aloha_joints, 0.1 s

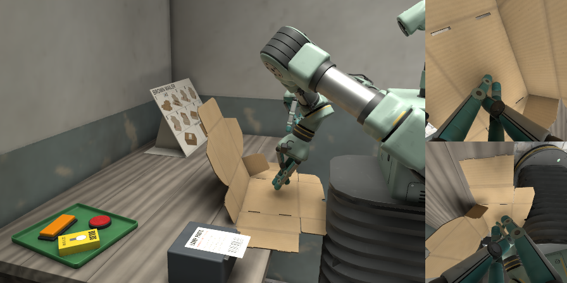R joints 89 80 -64 122 -95 104 43, 368 -306 981, 12 46 -88, -88 46 12, 30, tips 0 34 130, 13 12 156, -15 8 156. L joints 122 -13 -113 116 -114 83 113, 378 -81 872, 42 11 -90, 88 19 43, 24, tips 0 -33 130, 11 -11 155, -9 -5 154. Torso joints 249. Base. Camera 260 904 1286, 29 -91 -29, -95 -31 0
[2.130, -0.219, -1.973, 2.023, -1.995, 1.449, 1.979, 0.17, 0.000, -0.033, 0.130, 0.011, -0.011, 0.155, -0.009, -0.005, 0.154, 1.552, 1.389, -1.118, 2.127, -1.666, 1.824, 0.757, 0.21, 0.000, 0.034, 0.130, 0.013, 0.012, 0.156, -0.015, 0.008, 0.156, 0.249, 0.000, 0.000, 0.000]

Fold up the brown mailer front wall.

[2.133, -0.219, -1.970, 2.024, -1.993, 1.451, 1.979, 0.16, 0.000, -0.033, 0.131, 0.014, -0.014, 0.156, -0.015, -0.008, 0.155, 1.556, 1.388, -1.116, 2.126, -1.663, 1.830, 0.755, 0.21, 0.000, 0.035, 0.130, 0.013, 0.013, 0.156, -0.015, 0.008, 0.156, 0.249, 0.000, 0.000, 0.000]
